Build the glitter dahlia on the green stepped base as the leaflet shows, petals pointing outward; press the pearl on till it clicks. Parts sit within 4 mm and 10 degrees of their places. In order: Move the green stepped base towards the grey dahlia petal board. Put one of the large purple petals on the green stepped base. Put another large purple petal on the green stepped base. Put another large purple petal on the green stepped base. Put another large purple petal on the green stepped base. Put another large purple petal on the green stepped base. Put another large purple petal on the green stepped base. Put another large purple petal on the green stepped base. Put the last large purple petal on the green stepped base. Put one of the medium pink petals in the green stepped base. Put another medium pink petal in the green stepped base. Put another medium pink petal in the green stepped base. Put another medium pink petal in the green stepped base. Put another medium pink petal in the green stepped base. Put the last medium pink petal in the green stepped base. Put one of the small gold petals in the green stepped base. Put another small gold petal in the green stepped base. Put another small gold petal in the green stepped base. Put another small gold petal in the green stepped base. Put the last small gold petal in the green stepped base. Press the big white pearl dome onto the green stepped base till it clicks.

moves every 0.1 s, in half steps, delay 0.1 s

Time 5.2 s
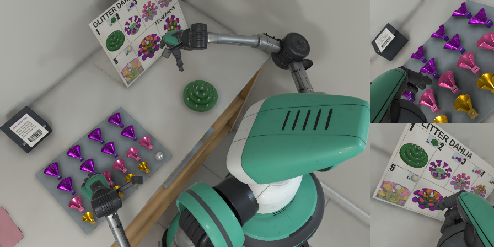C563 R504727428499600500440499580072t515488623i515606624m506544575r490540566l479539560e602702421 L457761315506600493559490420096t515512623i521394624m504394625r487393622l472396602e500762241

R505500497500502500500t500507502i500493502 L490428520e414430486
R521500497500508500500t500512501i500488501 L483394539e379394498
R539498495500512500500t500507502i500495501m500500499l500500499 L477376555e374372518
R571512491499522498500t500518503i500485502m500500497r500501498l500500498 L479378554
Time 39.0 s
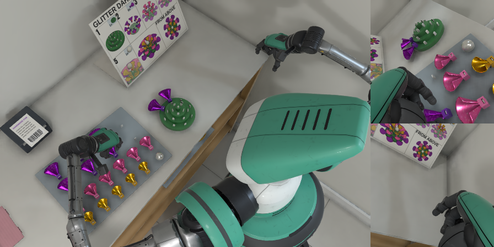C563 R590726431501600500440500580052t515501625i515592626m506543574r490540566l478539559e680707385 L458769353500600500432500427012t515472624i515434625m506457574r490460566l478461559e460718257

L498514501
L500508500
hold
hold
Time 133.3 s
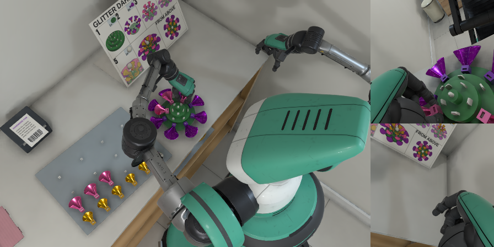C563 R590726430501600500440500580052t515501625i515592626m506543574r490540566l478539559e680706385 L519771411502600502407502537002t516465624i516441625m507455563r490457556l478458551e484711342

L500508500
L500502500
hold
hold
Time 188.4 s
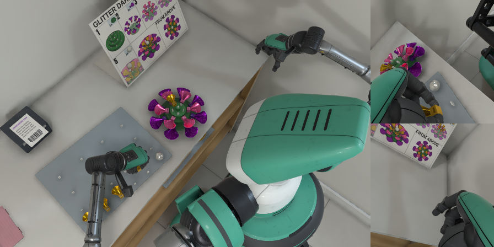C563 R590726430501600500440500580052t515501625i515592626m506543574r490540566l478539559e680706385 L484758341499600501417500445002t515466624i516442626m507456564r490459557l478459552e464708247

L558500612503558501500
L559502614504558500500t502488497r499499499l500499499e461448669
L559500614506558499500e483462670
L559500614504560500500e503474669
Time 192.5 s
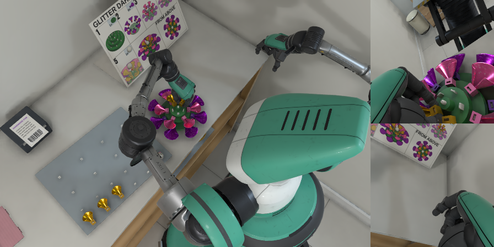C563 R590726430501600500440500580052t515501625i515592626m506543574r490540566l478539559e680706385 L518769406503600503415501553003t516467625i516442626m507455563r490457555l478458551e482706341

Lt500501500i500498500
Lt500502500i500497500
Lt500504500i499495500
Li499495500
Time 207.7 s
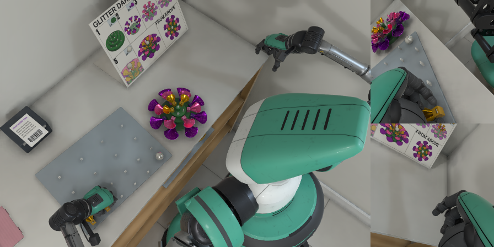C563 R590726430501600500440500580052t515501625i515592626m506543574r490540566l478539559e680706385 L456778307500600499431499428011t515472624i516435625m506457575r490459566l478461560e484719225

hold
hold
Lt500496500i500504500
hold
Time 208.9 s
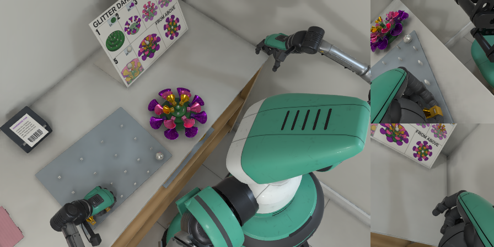C563 R590726430501600500440500580052t515501625i515592626m506543574r490540566l478539559e680706385 L456778307500600499431499428002t515467624i516442625m506457573r490459565l479461558e484719225

L500494500m500500497r500500497l501500497
L500482500t501489497i501510497m500500497r500500497
L500464500m500500497l500500498
L500446500t501490497m500500497r500500497l500500498
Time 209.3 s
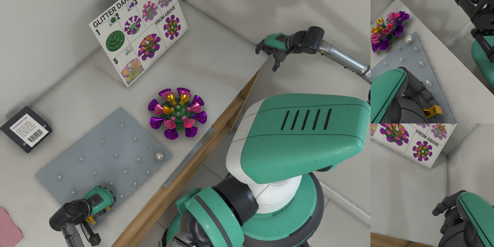C563 R590726430501600500440500580052t515501625i515592626m506543574r490540566l478539559e680706385 L456775307500600499431499428002t515466624i516442625m506456570r490460561l479461555e485719225

L501436502500504500500
L505434506500508500500i502511496m500500497r500499497l500499498
L516442524500520500500e475496518
L531454547500536500500m500500497r500499498l500499498e452488538
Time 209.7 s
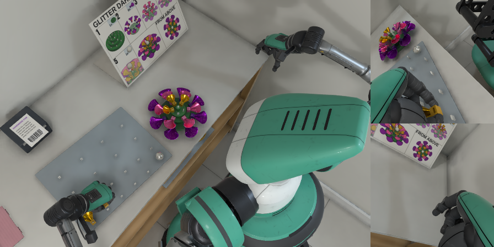C563 R590726430501600500440500580052t515501625i515592626m506543574r490540566l478539559e680706385 L458762309499600500426499433002t515466624i516442625m506456566r490459558l478460553e483718226

L548472573500556500500e429472560
L561488591502574499500t501489497m500499497r500499498l500499499
L570498600502582499500
L571500603503586501500
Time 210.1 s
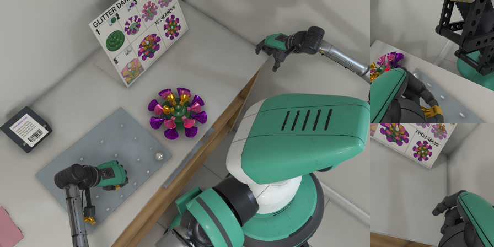C563 R590726430501600500440500580052t515501625i515592626m506543574r490540566l478539559e680706385 L469758326499600501403500475002t515466624i516442625m506455563r490458556l478459551e466710243

L572500605503586501500
L572498605504586498500e447448669
L572498605504586498500e471454680
L570498606504586500500e493468681
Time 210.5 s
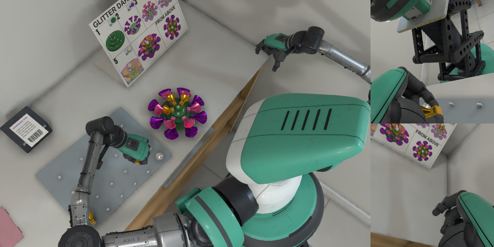C563 R590726430501600500440500580052t515501625i515592626m506543574r490540566l478539559e680706385 L484758347501600502407500536002t515466624i516442625m506455563r490458556l478459551e455700277

L573500607504586498500e515480681
L574500604502586499500e538486677
L574500604502586499500e558496669
L573500607504586498500e577500658
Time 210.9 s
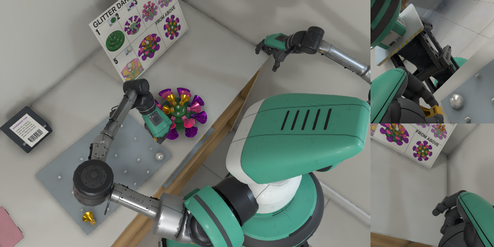C563 R590726431501600500440500580052t515501625i515592626m506543574r490540566l478539559e680706385 L499758369504600502445501584002t515466624i516442625m506455563r490458556l478459551e462697314

L573500607504586498500e596502645
L572498605502586499500e610504629
L566500597502580499500e612508606
L555506582503568501500e605506581
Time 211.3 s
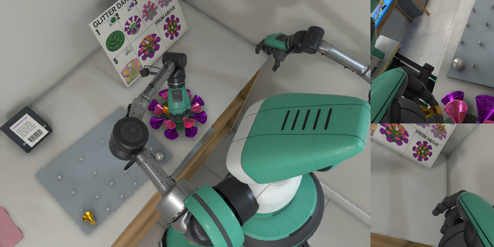C563 R590726431501600500440500580052t515501625i515592626m506543574r490540566l478539559e680706385 L514758390507600499502501600002t515466624i516442625m506455563r490458556l478459551e484698341

L539508559503548501500e583498554
L523512534503528501500e549502528
L508516516503514501500e521508512
L498518505e502516504
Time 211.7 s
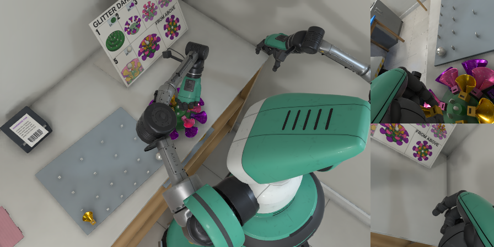C563 R590726430501600500440500580052t515501625i515592626m506543574r490540566l478539559e680706385 L520761399507600498527500596002t515466624i516442625m506455563r490458556l478459551e496699349

L498516501
L500512500
L500504500
hold
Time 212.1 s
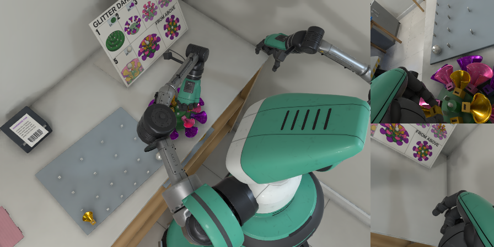C563 R590726431501600500440500580052t515501625i515592626m506543574r490540566l478539559e680706385 L520764399507600498527500596002t515466624i516442625m506455563r490458556l478459551e496702349

hold
hold
L500502500500496504500
L500504500502494508500
L502504499501496506500
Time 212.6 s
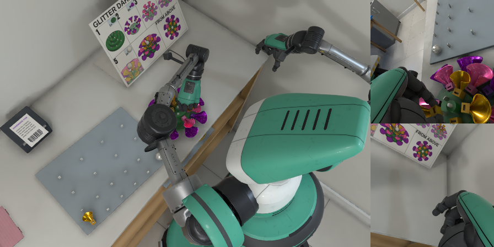C563 R590726431501600500440500580052t515501625i515592626m506543574r490540566l478539559e680706385 L520764399504600499525500597002t515466624i516442625m506455563r490458556l478459551e496702349

L500504500500498504500t502489497i501509497r500499499
L500506500
L500510500
L499514498e498514501
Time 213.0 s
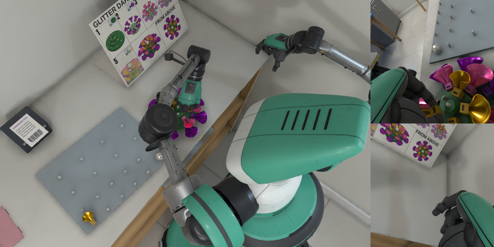C563 R590726431501600500440500580052t515501625i515592626m506543574r490540566l478539559e680706385 L520766399502600499524501597002t516466624i516442625m506455563r490457556l478459551e497702350

L499514498e496520500
L499514498
L500516500
hold
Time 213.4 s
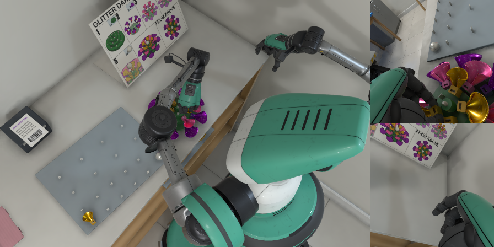C563 R590726431501600500440500580052t515501625i515592626m506543574r490540566l478539559e680706385 L520769399502600499524501597002t516466624i516442625m506455563r490457556l478459551e496706350

hold
hold
Lt501492498i501507498
Lt500497499i500503499
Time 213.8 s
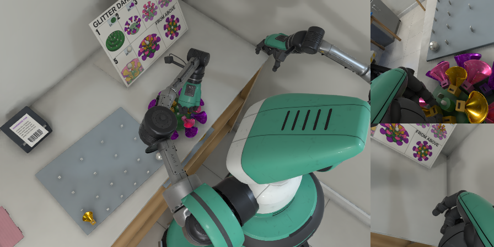C563 R590726430501600500440500580052t515501625i515592626m506543574r490540566l478539559e680706385 L520769399502600499524501597002t516466624i516442625m506455563r490457556l478459551e496706350

Lt500501500i500499500
Lt500501500
Lt500502500i500498500
Lt500502500i499497500
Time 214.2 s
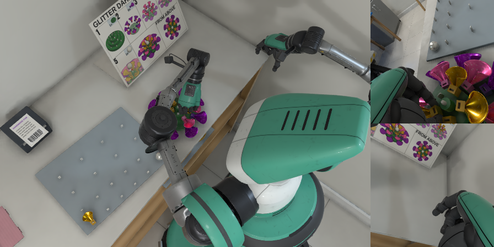C563 R590726430501600500440500580052t515501625i515592626m506543574r490540566l478539559e680706385 L520769399502600499524501597005t515468624i516441625m506455563r490457556l478459551e496706350

Lt500502500
Lt500502500i499497500
Lt501503500
L499496498i500497500
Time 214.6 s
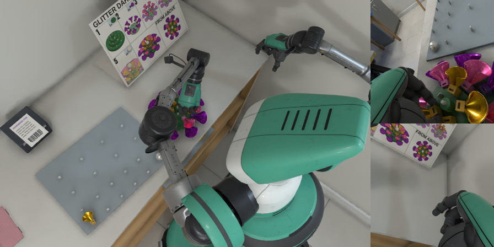C563 R590726430501600500440500580052t515501625i515592626m506543574r490540566l478539559e680706385 L520769399502600499524501597007t515469624i516439625m506455563r490457556l478459551e496706350

L499488498
L500476500e502482499
L500468500t500500501i500501500e504470500
L497464495500496500500t499499500i499500500m500501503r500502502l500501502e496470495
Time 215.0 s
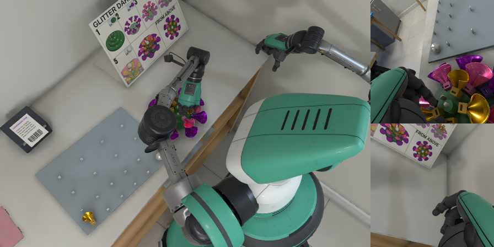C563 R590726431501600500440500580052t515501625i515592626m506543574r490540566l478539559e680706385 L520765399502600499524501597010t516471624i516437625m506455563r490457556l478459551e496702349

L490468485500488500500m500500504r500501504l501503503e481474487
L470474461500472500500t499499500m500502506r500503505l501502505e446478466
L451480435500454500500m500501507r500501506e414480441
L433490406499434498500m500500504l501500503e387486412
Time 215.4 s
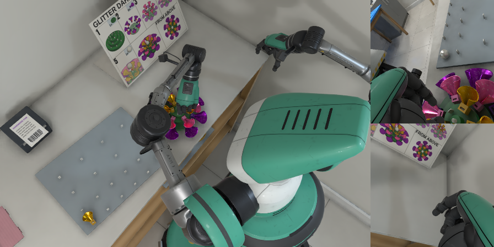C563 R590726431501600500440500580052t515501625i515592626m506543574r490540566l478539559e680706385 L514759392502600500506500600008t515470624i515436625m506457569r490460561l479461556e486697343

L420496387499422498500m500499504r500499503l500500502e376490379
L414500379499414498500m500500502r500500502l500500502e380500355
L413498378499412498500m500500502r500500502e399498335
L413500378497412499500m500500502l500500502e422502322
